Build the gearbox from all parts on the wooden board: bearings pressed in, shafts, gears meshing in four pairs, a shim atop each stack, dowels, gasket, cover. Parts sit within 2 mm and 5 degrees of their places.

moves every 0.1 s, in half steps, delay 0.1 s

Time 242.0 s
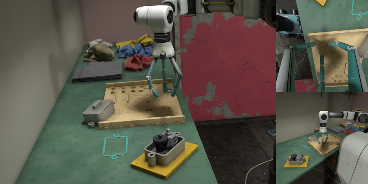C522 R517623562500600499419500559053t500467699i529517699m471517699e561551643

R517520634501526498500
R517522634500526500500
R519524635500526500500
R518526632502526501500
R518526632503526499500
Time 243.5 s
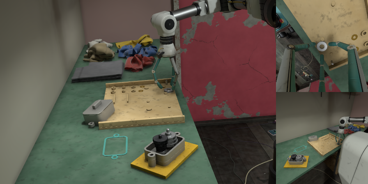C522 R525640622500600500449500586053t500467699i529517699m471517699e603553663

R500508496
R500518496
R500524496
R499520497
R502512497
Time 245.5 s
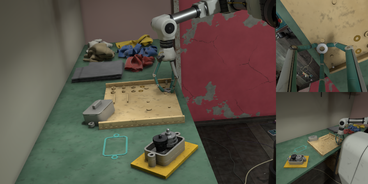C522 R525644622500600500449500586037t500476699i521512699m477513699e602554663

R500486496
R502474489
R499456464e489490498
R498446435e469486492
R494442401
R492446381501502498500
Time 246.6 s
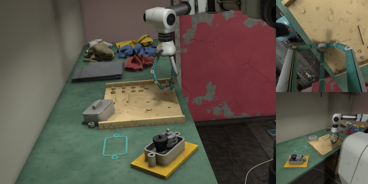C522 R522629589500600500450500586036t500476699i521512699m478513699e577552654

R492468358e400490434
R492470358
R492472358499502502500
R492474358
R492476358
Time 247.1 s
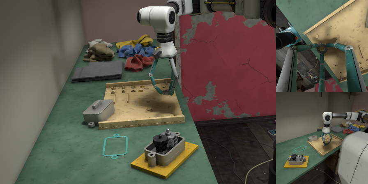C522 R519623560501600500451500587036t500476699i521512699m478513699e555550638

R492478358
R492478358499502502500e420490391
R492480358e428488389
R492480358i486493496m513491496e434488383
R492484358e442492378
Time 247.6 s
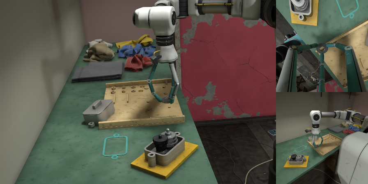C522 R517619531500600500452500588036t500476699i521512699m478513699e537548614

R492486358500502500500
R492488358
R494492359
R494502371
R494510392
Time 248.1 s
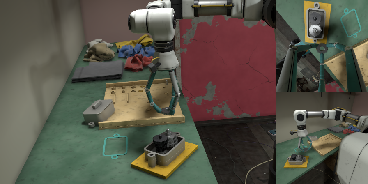C522 R514617500501600500453500588036t500476699i521513699m477513699e528547587

R497520430497502501500
R499522464
R500518488
R502508497499500502500
hold
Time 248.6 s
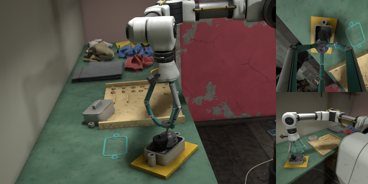C522 R513621491500600499453501589036t500476699i521513699m477513699e527549579

R504498498
hold
Rt500510498i488492496m514492496
R501500498502498501500
R499504497502494501500
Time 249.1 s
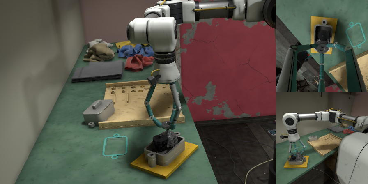C522 R513621491500600499453500588036t500476699i521512699m478513699e527549579

R500512496
R500520496
R502526497
R501524498
R503522499
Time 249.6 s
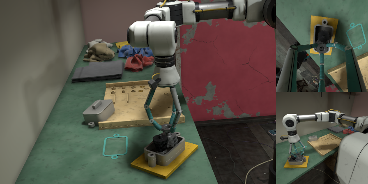C522 R513625490500600500451500587036t500476699i521512699m478513699e527551578

R503520499
R503516499
hold
hold
hold
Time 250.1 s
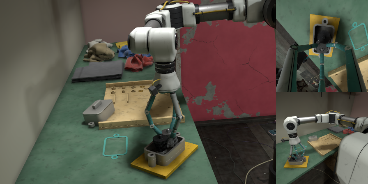C522 R513628491500600500451500587036t500476699i521512699m478513699e527553578

R502500497t500507498i490494497m510493497
Rt500502499i497498499m503498499
Rt500499500i501500500m499500500
Rt500499500i501501500m499501500
R501496498t500498500i501501500m499501500
R501494498t500498500i502501500m498501500
R501490498t500497500i502501500m498501500
R501486498i502501500
R503482499t500498500
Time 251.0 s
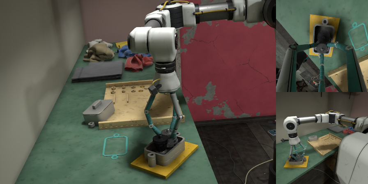C522 R513627490500600500451500587044t500472699i524514699m474515699e527552578

R503480499
R504484498t500499500i501500500
hold
hold
hold
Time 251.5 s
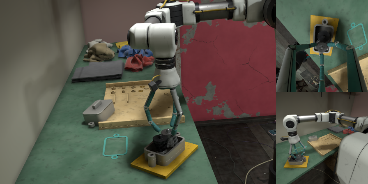C522 R513625490500600500451500587046t500471699i526515699m474515699e527551578

R500484507t500502500i498499500m502499500
R500470519t500508500i493496500m507496500
R494458551500504500500t500511500i490494500m510494500
R489460581500508500500t500511500i490494500m510494500
R485468611500512500500t500502500i498499500m502498500
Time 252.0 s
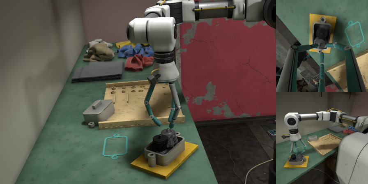C522 R512619497499600500453500588025t500481699i516509699m483510699e527548585

R484478627501512498500t500506499i492496498m507496498
R484488634501512498500t500503500i497499500m503498500
R484494634503512499500t500503499i496498499m504498499
R484500634502514501500t500500501i501500501m499501501
R484502634502514501500t500501500i499499500m501499500
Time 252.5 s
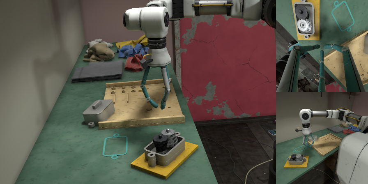C522 R509617525499600500461500592015t500485699i511507699m488507698e535548609

R483504636500514500500t500506499i494496498m506496498
R483506636501512498500t500501500i499499500m501499500e564502604
R484510634501512498500t500498501i502501501m498501501e567502596
R484512634501512498500
R484514634503512499500
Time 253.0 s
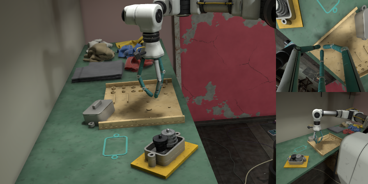C522 R505619553500600500469500595014t500486700i511506699m488507699e548548631

R483514636502514501500
R482514633502514501500
R482516633500514500500
R482516633500512500500
R483518636500512500500
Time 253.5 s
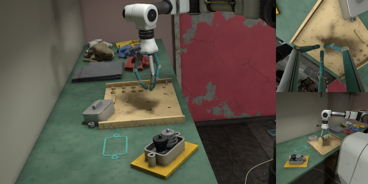C522 R502623581500600500478500598015t500486700i512507699m487507699e564550645

R483520636502512501500e562502544
R484522634502512501500
R482522633502514501500
R483524631502514501500
R483524631502514501500
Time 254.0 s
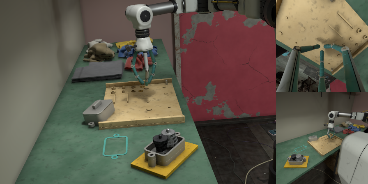C522 R498628610500600500488500599015t500486700i512507699m487507699e576551653

R483526631500512500500
R485530632501512498500
R484534627500512500500
R487536610502510501500
R490536588502508501500
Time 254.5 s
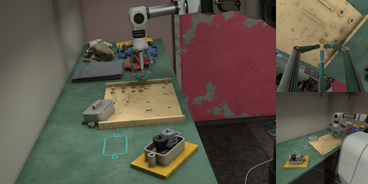C522 R495635637501600499496501600015t500486700i512507699m487507699e581554656

R495532553
R498528525
R501518506502502501500
hold
hold
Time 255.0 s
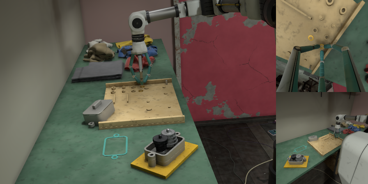C522 R494640644500600500499500600015t500486700i512507699m487507699e582556656

hold
R502508497
R502518497
R502522497
R501518498
R501510498
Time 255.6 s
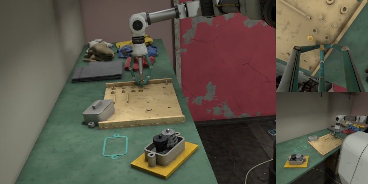C522 R494643644500600500499500600015t500486700i512507699m487507699e581557656

hold
hold
Rt500503500i498499500m502499500
Rt500505500i496498500m504498500
hold
Rt500506500i496498500m504498500
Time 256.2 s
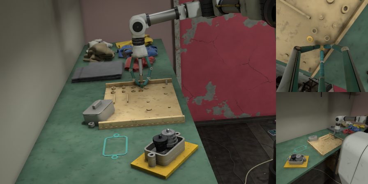C522 R494644644500600500499500600011t500489700i510506699m488507699e581557656

Rt500501500i496497500m501500500
Rt500502499i499499499
Rt500506497i494496497m506496497
Rt500509497i491494496m510494496
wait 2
R503488495e502492501
R504474486
R508456458
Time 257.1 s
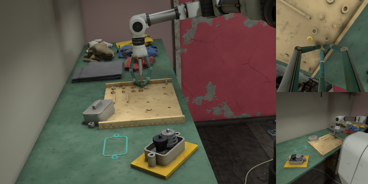C522 R494643643500600500499500600010t500489700i510506700m489507699e581556656

R513446428
R516446396
R518450377500498500500
R520456366
R520460364
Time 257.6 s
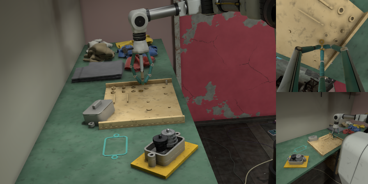C522 R496634627500600500498500600010t500489700i510506700m489507699e580553655

R522466363e462492478
R521468362e453488473
R521470362
R521472362
R521474362498498499500
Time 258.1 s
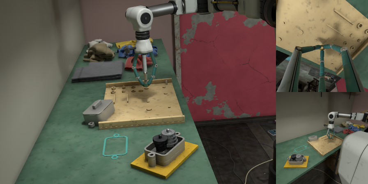C522 R499628598500600500498500600010t500489700i510505700m489507699e570551650

R522474360
R522474360
R522476360
R522478360e430490435
R522480360
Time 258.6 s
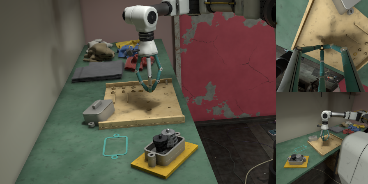C522 R503623570500600500497500600010t500489700i510505700m489507699e556550638

R522480360500498500500
R522480360
R522482360
R522484360
R522484360
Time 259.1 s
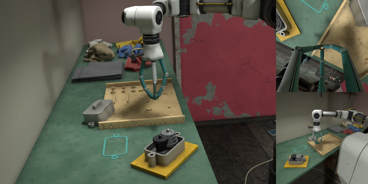C522 R507619541500600500496500600010t500489700i510505700m489507699e541549620

R520486359
R520488359498498499500
R520490359
R522492360
R521496365
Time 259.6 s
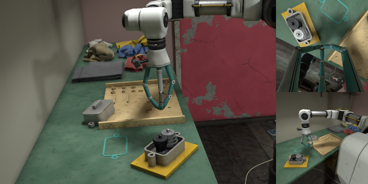C522 R510617512501600500496500600010t500489700i510505700m489507699e530548596

R519504380
R515512401
R512520436
R507522467499498502500
R505516489
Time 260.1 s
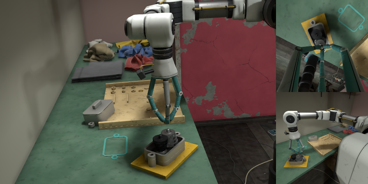C522 R513619491501600500495500600010t500489700i510505700m489507699e527549579

hold
hold
hold
R500502500
R498508499502500501500
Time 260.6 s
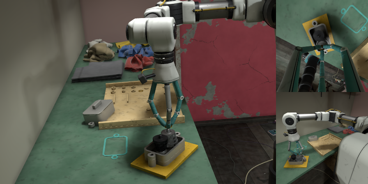C522 R513621491501600500495501600010t500489700i510505700m489507699e527550579

R498514499
R501518498
R501520498
R503518499
R502514497
